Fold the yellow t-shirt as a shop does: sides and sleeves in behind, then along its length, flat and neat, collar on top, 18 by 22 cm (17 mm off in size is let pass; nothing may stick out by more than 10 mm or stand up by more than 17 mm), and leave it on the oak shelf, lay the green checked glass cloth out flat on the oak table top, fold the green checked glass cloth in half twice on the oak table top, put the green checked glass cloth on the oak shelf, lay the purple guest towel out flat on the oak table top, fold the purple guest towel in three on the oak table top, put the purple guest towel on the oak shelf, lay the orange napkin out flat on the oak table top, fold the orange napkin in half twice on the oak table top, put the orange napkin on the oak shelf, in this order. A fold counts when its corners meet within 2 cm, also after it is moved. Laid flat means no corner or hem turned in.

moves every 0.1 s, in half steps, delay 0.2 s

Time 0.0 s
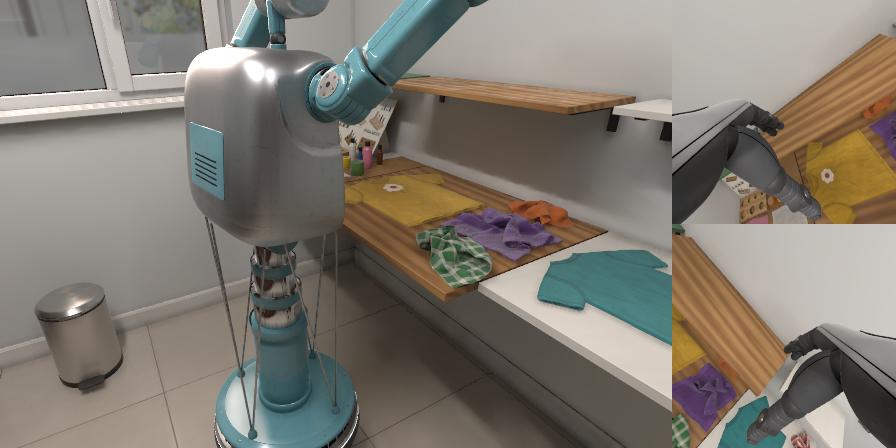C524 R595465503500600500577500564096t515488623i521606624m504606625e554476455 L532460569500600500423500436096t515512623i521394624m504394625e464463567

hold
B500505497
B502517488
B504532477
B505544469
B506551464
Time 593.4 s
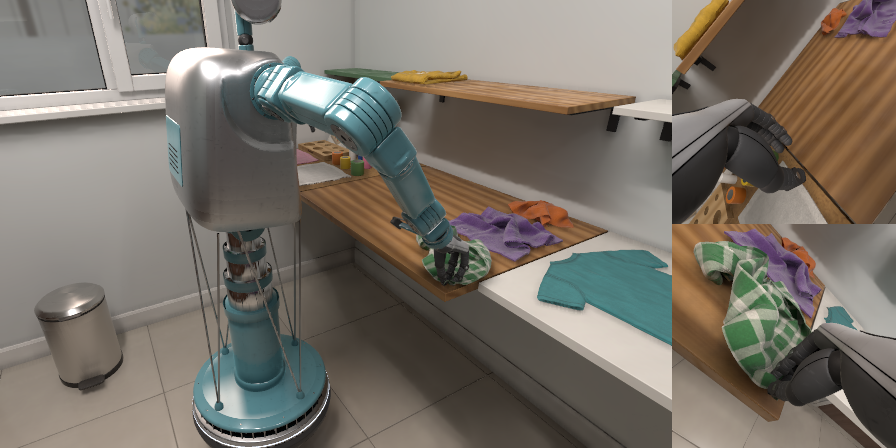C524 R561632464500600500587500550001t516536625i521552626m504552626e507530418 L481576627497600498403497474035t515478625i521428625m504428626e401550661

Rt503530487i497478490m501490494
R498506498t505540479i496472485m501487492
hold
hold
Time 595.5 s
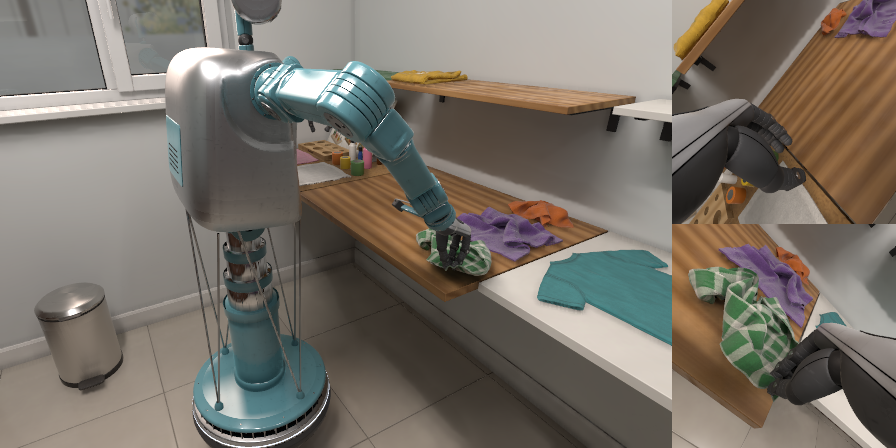C524 R561622465500600500587500550000t516537625i522550626m505549625e504523416 L481576627497600498403497474035t515478625i521428625m504428626e401550661

hold
R500500500
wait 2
R500494502
R499486506
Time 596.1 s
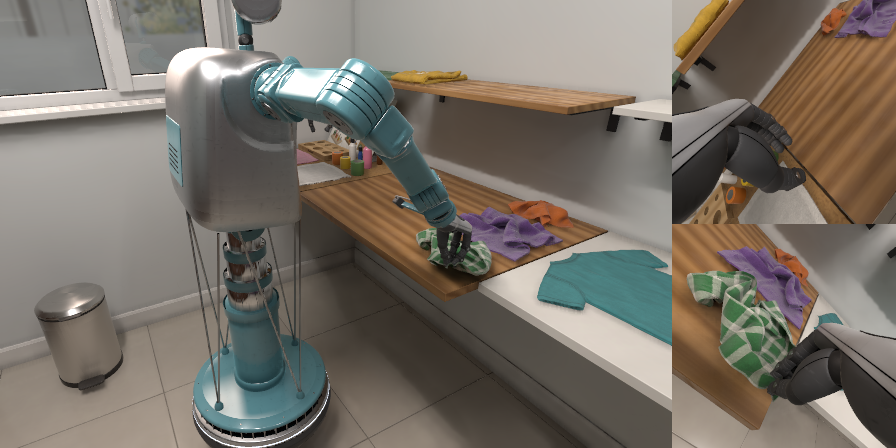C524 R561621466500600500587500550000t516537625i522550626m505549625e504523416 L481576627497600498403497474035t515478625i521428625m504428626e401550661

R499472516502498498500
R500456524502496498500
R497444528500494498500
R497438532501494496500
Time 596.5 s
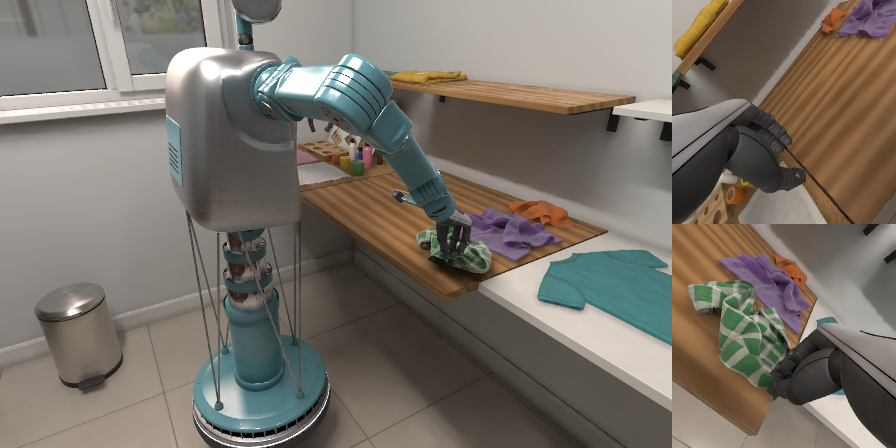C524 R561617468501600501586499551000t516537625i522550626m505549625e503521416 L481576627497600498403497474035t515478625i521428625m504428626e401550661

R498436534503494496500e483478495
R498436534502494498500e486480498
R498436536502494498500e488478498
R498438538503494496500e492478501
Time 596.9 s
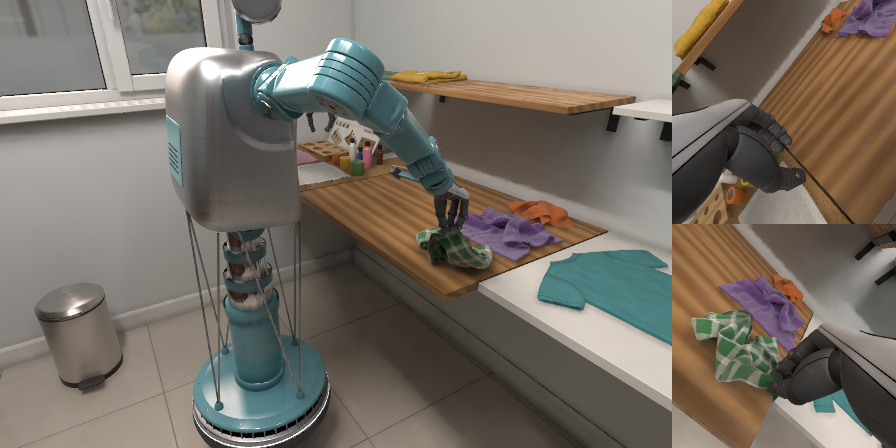C524 R561603475503600502584497554000t516537625i522550626m505549625e500516416 L481576627497600498403497474035t515478625i521428625m504428626e401550661

R497440542503494496500
R495442544502496498500
R492444545502496498500
R492444547503494496500
